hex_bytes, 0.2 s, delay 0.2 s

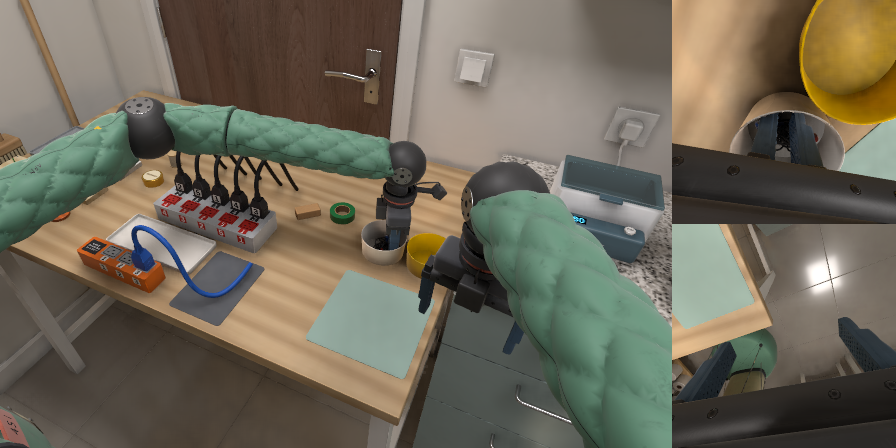R 179 507 374, 0 100 0, 84 0 -54, 110. L 132 698 731, 0 100 0, -8 0 -100, 14. Camera 720, 0 66 75, 100 0 0

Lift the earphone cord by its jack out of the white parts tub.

7FB7FF7FC8008008000007FD80682A800800800DF5
